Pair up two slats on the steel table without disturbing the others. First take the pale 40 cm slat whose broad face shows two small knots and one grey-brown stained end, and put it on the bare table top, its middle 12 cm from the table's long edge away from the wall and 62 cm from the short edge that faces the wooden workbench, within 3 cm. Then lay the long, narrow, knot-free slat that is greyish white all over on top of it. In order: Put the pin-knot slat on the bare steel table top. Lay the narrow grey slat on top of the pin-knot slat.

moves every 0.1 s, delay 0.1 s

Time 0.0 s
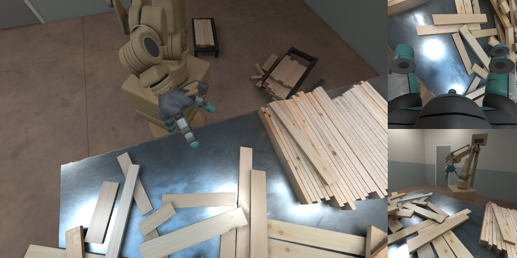C565 R500608303551573455429506430133t500420620i570540620m430540620e477531428

hold
R504501499t500504500i497498500m503498500
R510503498t500507500i494496500m506496500
R521507497t500510500i491495500m509495500
R532510495499500501500t500511499i491495499m509495499
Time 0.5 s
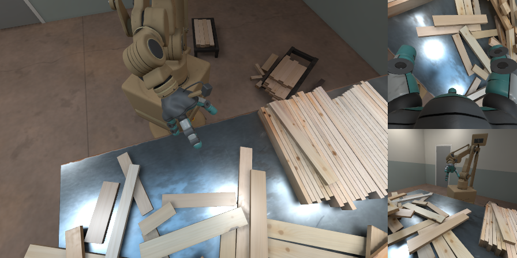C565 R505609302551573455429506430126t500426620i564537620m436537620e476531426

R543513494498500501500t500511499i491495499m509495499
R549515494497500502500t500511499i491495499m509495499
R553516495495500503500t500511500i491495500m509495500
R553516496494500503500t500511500i490494500m510494500
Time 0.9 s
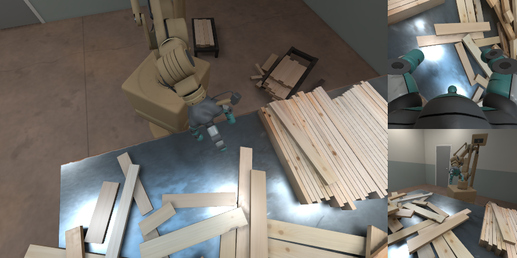C565 R525616300548573451429500430102t500439619i553531619m447531619e472529417

R554516497494500503500t500512500i489494500m511494500
R554515499494500504500t500504500i496498500m504498500
R554515501494500505500t500512499i485491498m515491498
R554515503494500505500t500501500i499499500m501499500
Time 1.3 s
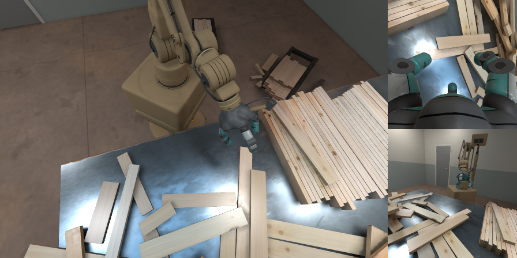C565 R545622299544571446429491431084t500448619i546526620m454526620e474528406

R554514505494500505500t500503500i497498500m503498500
R554514507495500505500
R554514510495500505500
R554513512495500505500
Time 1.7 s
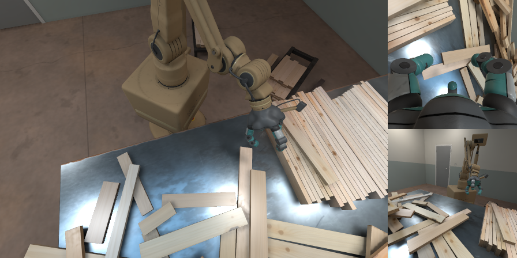C565 R571629302537569438429478433075t500452619i542524619m458524619e489529390

R552512515495500506500
R551511518495500506500
R551511522496500505500
R550510525497500505500
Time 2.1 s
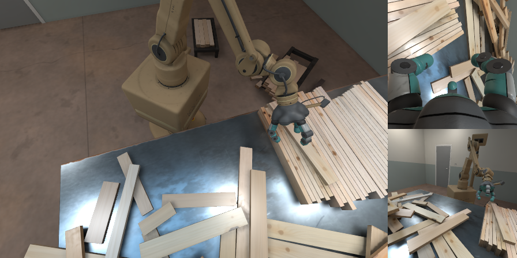C565 R593634309531568433431467435075t500452619i542524619m459524619e506534385

R545508526498500504500
R539506525498500502500
R530505521
R520503516500500500500
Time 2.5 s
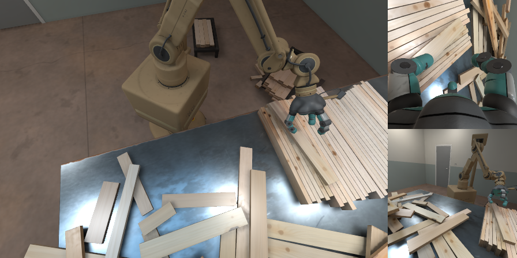C565 R610637319528567431432463437075t500452619i542524619m459524619e517539386

R510501509
hold
hold
hold
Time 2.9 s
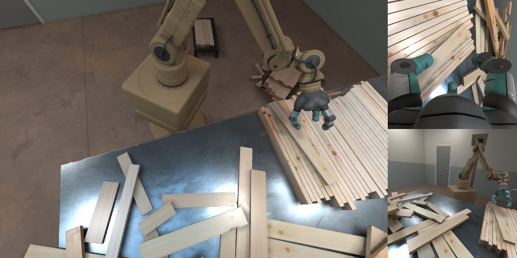C565 R612637322528567431432463437075t500452619i542524619m459524619e519540387

hold
R501504498
R502509495
R503516492499500500500
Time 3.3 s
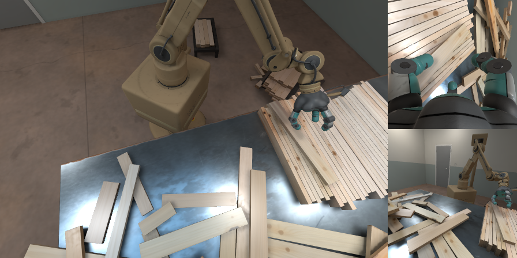C565 R613638321528567431432463436075t500452619i542524619m459524619e520540386

R503523489498500499500
R504529489498500499500
R503531490498500499500
R502526494
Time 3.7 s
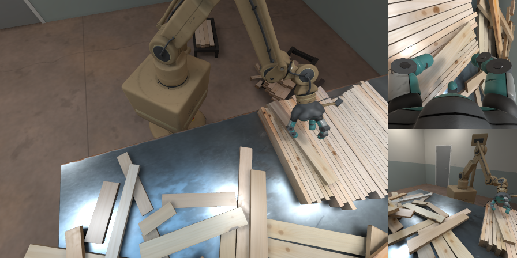C565 R614651316529564429432462438075t500452619i541524619m459524619e529548381

R501520497
R500514499
R500510499
R500505500
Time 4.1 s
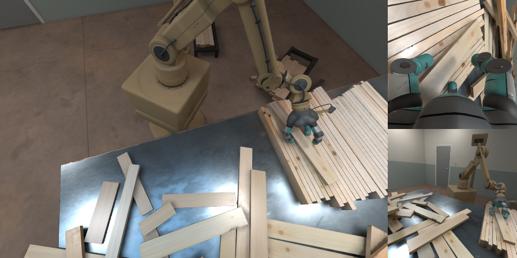C565 R615657315529564429432462438075t500452619i541524619m459524619e533551380

hold
hold
Rt500501500i499499500m501499500
Rt500505500i496497500m504497500
Rt500508500i493496500m507496500
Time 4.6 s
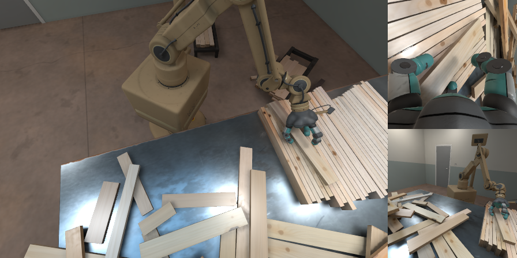C565 R615658315529564429432462438073t500453619i541523619m459523619e534552379

Rt500511500i490494500m510494500
Rt500507500i494497500m506497500
Rt500506498i492495497m508495497
Rt500513494i483490491m517490491
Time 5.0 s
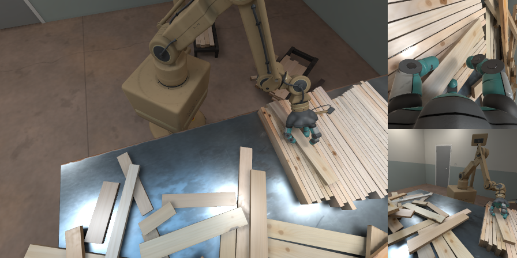C565 R615658315529564429432462438055t500462619i533519619m467519619e534552379

Rt500520489i475485482m526485482
Rt500521489i477487483m526485482
R499500501t500521489i485491490m526485482
R499501501i495497499
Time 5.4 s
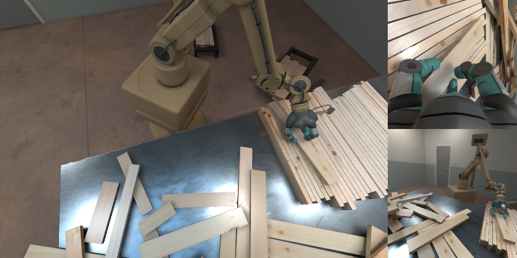C565 R615658315529564429432462438033t500465618i509505604m470518618e534552379

Rt500520490i502501505m525486483
R500501501t500518492i505503507m524486485
Rt500516493i506503506m521487487
R499502501t500514494i505503504m520489489
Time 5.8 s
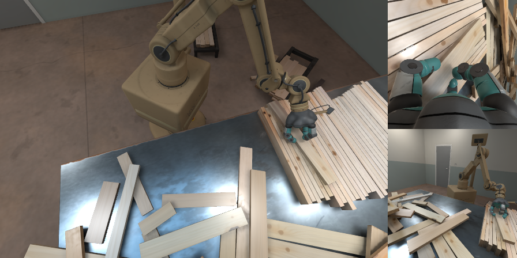C565 R614658316529564429432462438035t500465618i512507610m469518618e534552379

Rt500513494i504503502m518490490
R500502501t500512496i504502502m516491492
R500499501t500511496i504502502m515491492
R500494501
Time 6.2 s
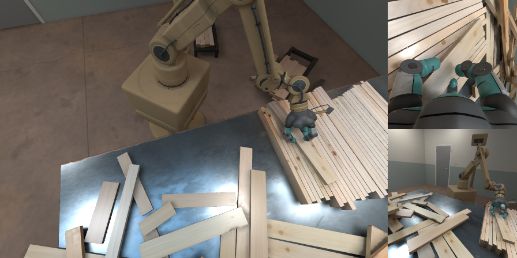C565 R614658316529564429432462438039t500464619i516509612m469518619e534552379

R500486500
R500479500
R500474500m514491493
R500473500
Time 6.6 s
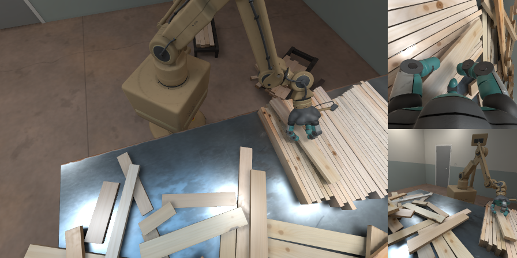C565 R614652316529564429432462438040t500464619i517510613m469518619e531549381

R499478500
R499486500
R500493500
hold
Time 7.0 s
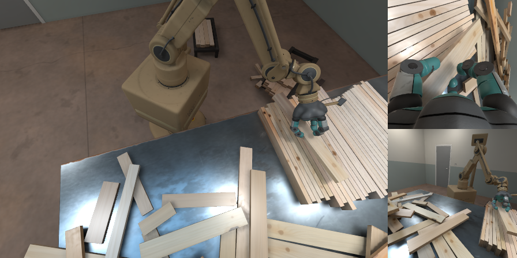C565 R614644316529564429432462438040t500464619i518510613m469518619e525544383

hold
hold
R493499500
R485498499500501500500
R473497498500503500500
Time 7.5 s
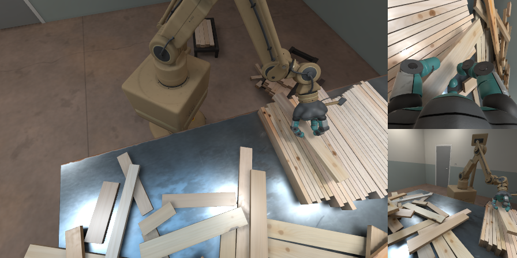C565 R613644316529564429432462438040t500464619i518510613m469518619e524543383

R463496497500507500500
R455496497500512500500
R453497498500517500500
R458498498500520500500
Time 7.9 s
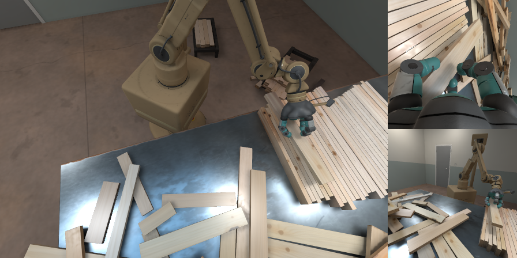C565 R599643315522564426426462445040t500464619i518510613m469518619e519540384

R463498497500521501500
R466499497500521501500
R467499497500521500500
R467499498500520500500
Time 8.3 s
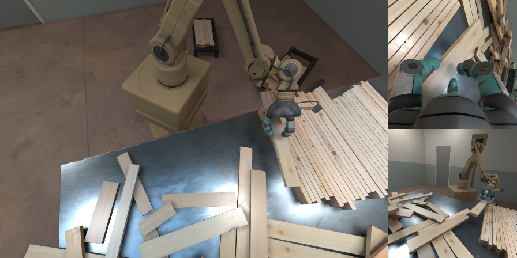C565 R581642314498564423412462471040t500464619i518510613m469518619e515538384

R467500498500520501500
R467501498500521501500
R467501497500521500500
R467501497500521500500
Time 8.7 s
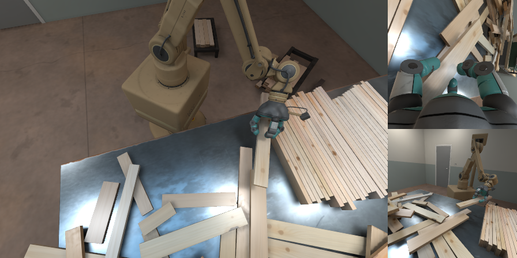C565 R568643313478564426408462494040t500464619i518510613m469518619e515538383

R467502498500521501500
R467503498500521501500
R467503497500520500500
R467503497500521500500
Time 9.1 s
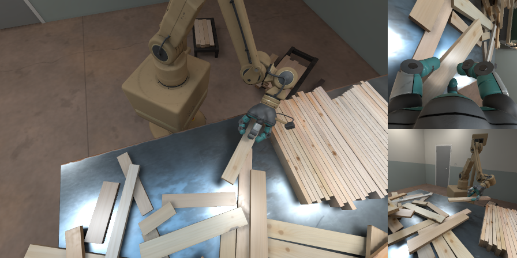C565 R554644312458564436410462521040t500464619i518510613m469518619e515539381

R467503498500521501500
R468504497500520501500
R468504497500520500500
R466506497500521500500
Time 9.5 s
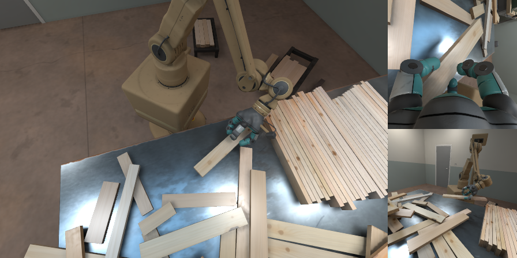C565 R538646310439564453422462549040t500464619i518510613m469518619e514540375

R463509497500521500500
R461519497500519500500
R462529497501516501500
R473537498501511501500
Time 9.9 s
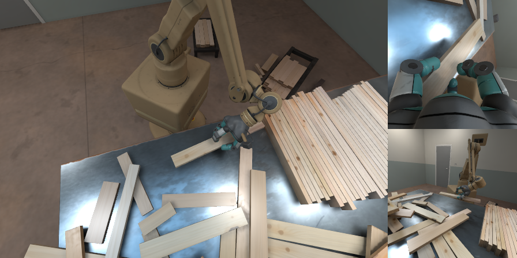C565 R524650309429564469437462567040t500464619i518510613m469518619e513542369

R485540499500506500500
R494533500
R498524500
R500516500
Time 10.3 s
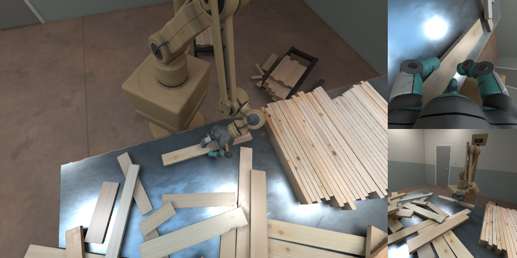C565 R516666309426563477444462574040t500464619i518510613m469518619e520552358

R500512500t500508497m511493495
R500506500t500503499m504497499
R500501500t500499500m501500500
R500499500m499500500
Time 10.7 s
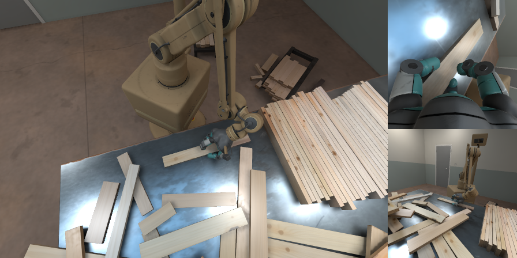C565 R516671309426564477444462574041t500464619i518510613m469518619e522556355

R500498500t500499500i501501500
Ri502501501m499500500
Rt500498500i504502501m498501500
Rt500493500i511506503m494504500
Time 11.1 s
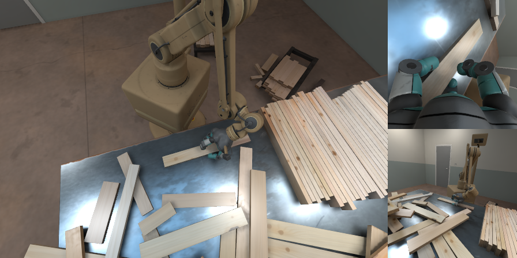C565 R516671309426564477444462574044t500462619i518511613m467519619e522555355

Rt500488500i518510505m489506500
Ri519511505m491505500
Rt500495500i515509504m495503500
R499498500
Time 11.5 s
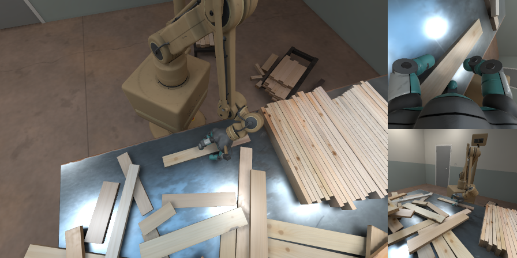C565 R516670309426564477444462574066t500452619i532518618m460523620e522555355

R499494500i505503501
R500488500i503502500
R499479500i502501500
R496471498500499500500t500502500i498499500m502499500
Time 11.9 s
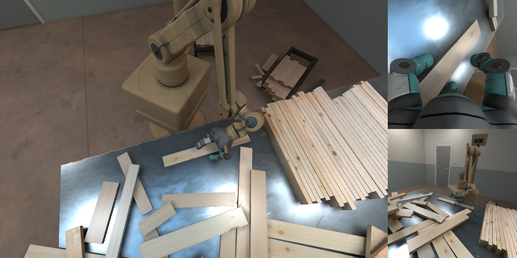C565 R516667309426564477444462574075t500451619i541523619m458524620e519551358

R490462493500497500500i499500500
R482459487500493500500t500507499i491495498m509495498
R472465480500489500500t500501500i499499500m501499500
R464475474500485500500t500501500i498499500m502499500
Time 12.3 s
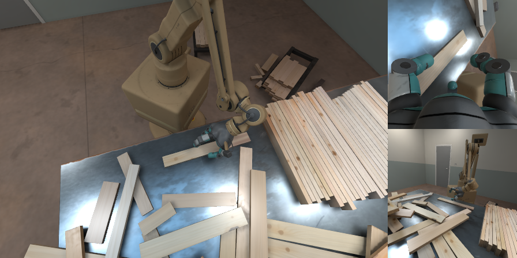C565 R512653306428564474441462571071t500454619i539523619m460523619e510543365

R462487471500482500500t500508498i490494497m510494497
R463495472499480500500t500501501i501501501m500500501
R463498473499480500500t500500501
R462499473500480499500m495503501
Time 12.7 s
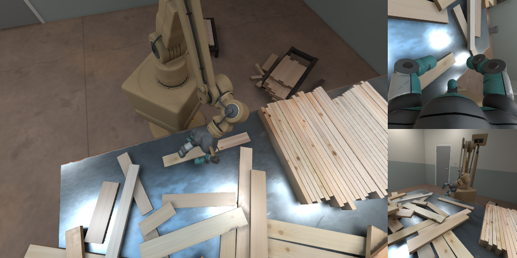C565 R497647294436565458425462554057t500459618i533519618m467519618e497536369

R462499473500480499500
R463499473499480500500
R463500473499480500500
R463500472500480500500
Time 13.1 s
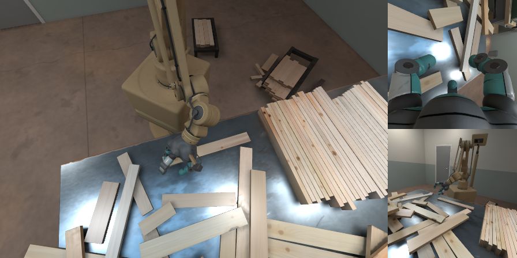C565 R481646282451566443413462531067t500456620i538522620m462522619e488534370

R462500472500480500500
R462499472500480499500
R462499472500480499500
R461499471500480500500
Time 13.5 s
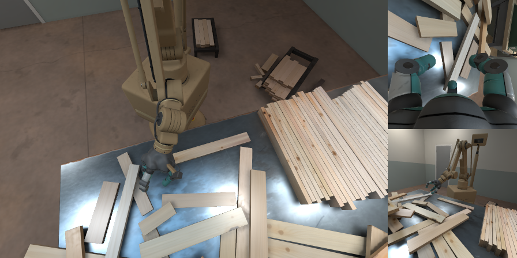C565 R464646269472567431407463501067t500456620i538522620m462522619e476534367

R458499469499482500500
R457499469499485500500
R460500471499490500500
R467500475500494500500
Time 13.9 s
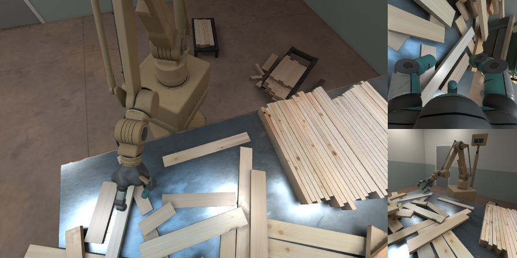C565 R449646258488567427409463481067t500456620i538522620m462522619e468537363

R477500482
R485500490
R493499496
R498499499
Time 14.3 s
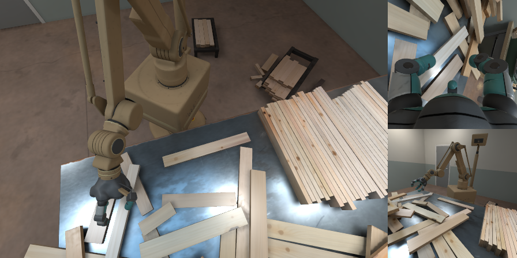C565 R438647250493567426410463476067t500456620i538522620m462522619e463540358

hold
hold
R500504497
R500509495
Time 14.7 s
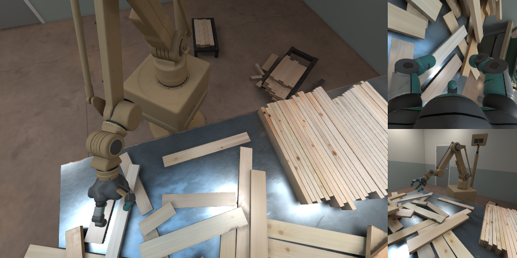C565 R438646249492567426410463476067t500456620i538522620m462522619e463540358

R499517491501500500500
R499523488502500500500
R499529488502500500500
R499531490502500500500
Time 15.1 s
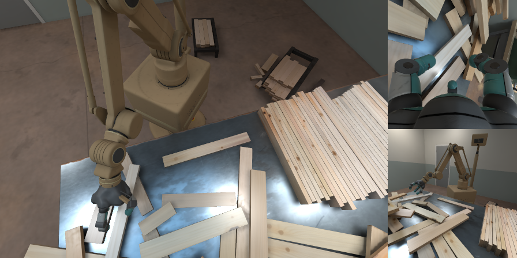C565 R437655245492568427410464475067t500456620i538522620m462522619e461544351

R499527493
R500520496
R500514499
R500509500
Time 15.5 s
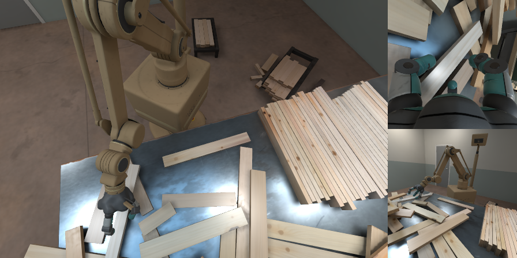C565 R437665242492569428410464475067t500456620i538522620m462522619e459552342

R500505500
hold
hold
Rt500502500i498499500m501499501
Rt500506500i495497500m504498501
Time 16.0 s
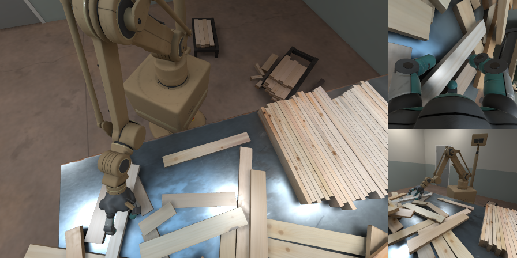C565 R437667242492569428410464475067t500456620i538522620m462522619e458554340

Rt500509500i492495500m507496500
Rt500511500i490494500m509495500
Rt500506500i495497500m510494500
Rt500506500i494497500m505497500
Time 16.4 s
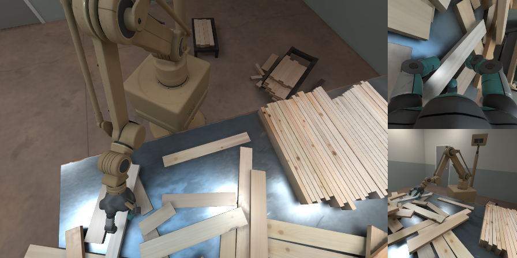C565 R437667242492569428410464475049t500466620i530517620m469518620e458554340

Rt500500499i496498499m505497499
Rt500508496i490494495m509495495
R500500501t500514493i484491490m517490490
Rt500517491i482490487m519489487
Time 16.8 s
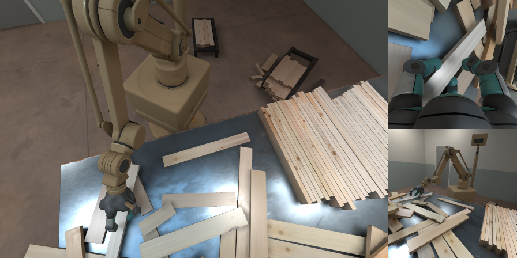C565 R437667243492569428410464475039t500468619i522513617m472516619e458554340

R500501501t500515492i487493490m519489487
R500501501i494496496
R500501501t500513493i500500501m518489488
R500501502t500513494i502501503m517490489
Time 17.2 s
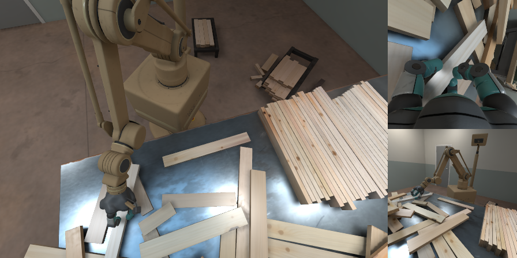C565 R437668243492569428410464475029t500470618i510506609m472516619e458554340

R500502502t500512494i503502503m517490490
Rt500512495m516491491
Rt500511495m515491491
R500497500i502501501m515492492
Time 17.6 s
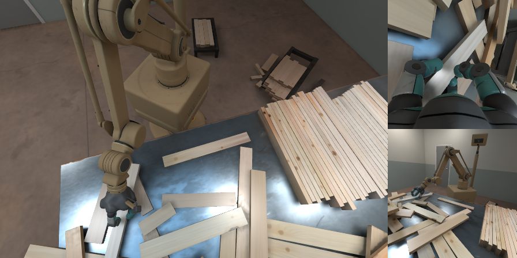C565 R437668243492569428410464475031t500469619i513507611m472516619e458554340

R500491500m514492492
R500481500t500511495i501501501
R500472501
R500466501t500510495m514492492
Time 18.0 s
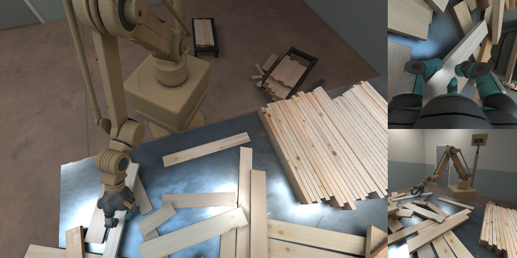C565 R437661243492569428410464475032t500469619i514508612m472516619e459549345

R500465500
R500472500
R500482500
R500491500
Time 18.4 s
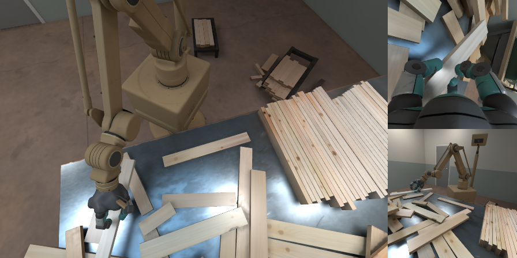C565 R437650243492570429410464475032t500469619i514508612m472516619e461544352

hold
hold
hold
R504499504
R510498509
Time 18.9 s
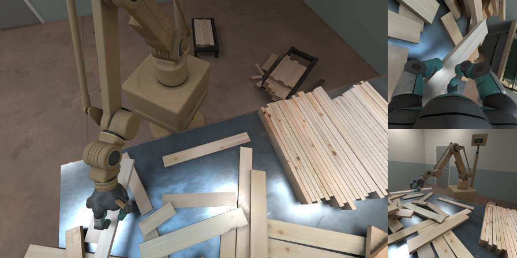C565 R437648243492569428410464475032t500469619i514508612m472516619e462543354

R519497516500502500500
R527496522500504500500
R534496528500508500500
R538496531501512500500
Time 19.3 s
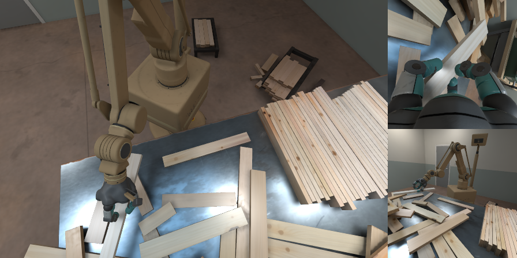C565 R444648249490569428410464477032t500469619i514508612m472516619e466540358

R538497531501516500500
R537497530500518500500
R536498529500518500500
R535498529501518500500
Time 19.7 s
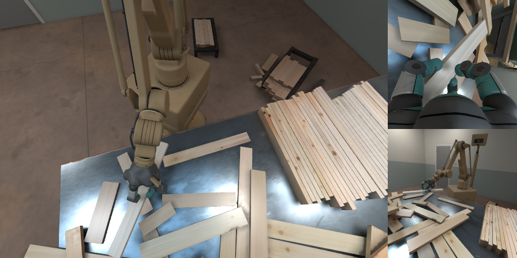C565 R462646264473569433407464500032t500469619i514508612m472516619e477535366

R535499528501519500500
R535499528501519500500
R535500528500519499500
R534501528500519499500
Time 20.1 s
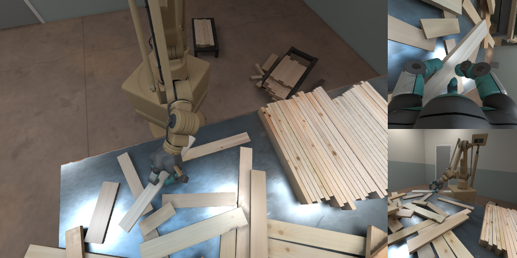C565 R475646275458570442409464522032t500469619i514508613m472516619e483534369

R534502528501519500500
R535502527502519500500
R535502527501519500500
R535503528501519500500
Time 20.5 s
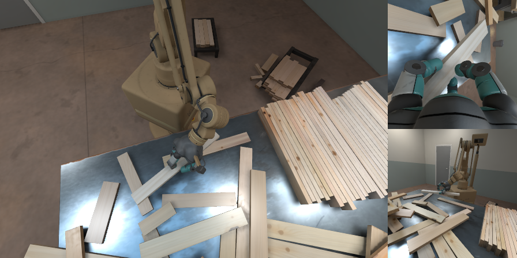C565 R491646288443570457420465549032t500469619i514508613m472516619e493535370

R537504530501519499500
R538507530502517499500
R537516529502514500500
R533525526501511500500
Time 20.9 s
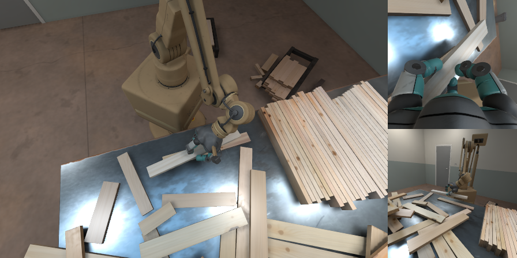C565 R507649301434570472435465567032t500469619i514508613m472516619e503539368

R524532519501507500500
R514533512
R507528505502501499500
R503521502
